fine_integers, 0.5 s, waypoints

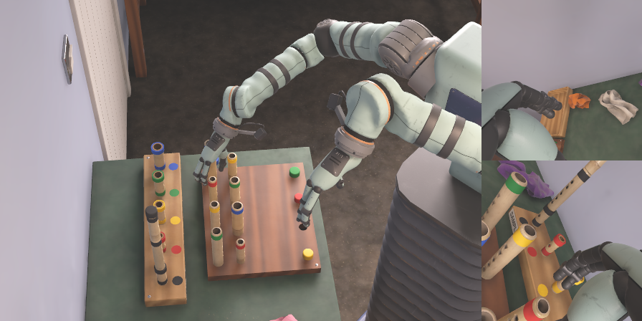R 335 -532 132, 9 0 -100, 100 -3 9, 49, tips 13 8 105, 20 70 106, 6 70 106. L 503 -79 596, 0 0 -100, -100 0 0, 81, tips 13 10 103, 18 -89 104, 3 -90 105. Base. Camera 1174 381 1668, -46 -45 -77, -69 73 -1
33512,-53155,13202,22083,21429,1021,4889,1253,844,10452,2003,6986,10560,586,7000,10570,50327,-7896,59634,-22227,22188,3,8060,1272,1031,10332,1783,-8905,10426,344,-8954,10524,0,0,0

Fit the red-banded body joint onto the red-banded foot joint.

33512,-53155,8702,22085,21428,1023,3688,1253,1444,10452,2002,6409,10562,584,6280,10575,50328,-7880,59650,-22218,22210,19,8060,1272,1031,10332,1783,-8904,10426,343,-8954,10524,6,-8,3
